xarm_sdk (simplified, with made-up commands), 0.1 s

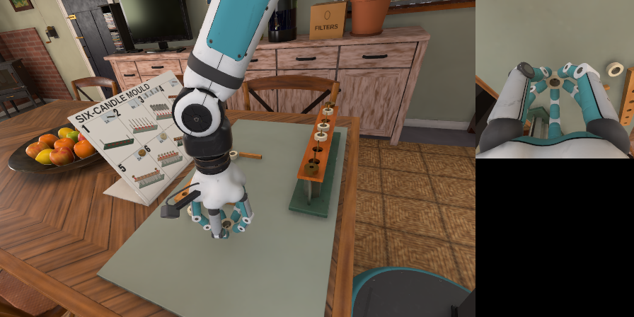R 512 298 82, 0 0 -100, 44 -90 0, 27, tips 0 -22 147, 20 -7 146, 13 17 146, -13 18 146, -20 -7 146. Base. Camera 275 525 455, 52 -64 -56, -82 -56 -12
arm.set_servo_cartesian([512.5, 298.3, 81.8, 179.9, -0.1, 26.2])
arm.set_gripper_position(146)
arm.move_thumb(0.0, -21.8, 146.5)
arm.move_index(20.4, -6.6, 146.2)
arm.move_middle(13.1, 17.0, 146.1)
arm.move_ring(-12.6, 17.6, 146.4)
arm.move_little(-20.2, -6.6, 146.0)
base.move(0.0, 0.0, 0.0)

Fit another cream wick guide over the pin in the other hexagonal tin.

arm.set_servo_cartesian([493.7, 257.7, 108.4, 179.9, 0.0, 29.8])
arm.set_gripper_position(68)
arm.move_thumb(0.0, -15.3, 143.6)
arm.move_index(13.0, -4.6, 142.5)
arm.move_middle(6.6, 10.5, 142.1)
arm.move_ring(-7.1, 9.1, 141.9)
arm.move_little(-12.5, -4.6, 142.4)
base.move(-0.2, -0.2, 0.0)
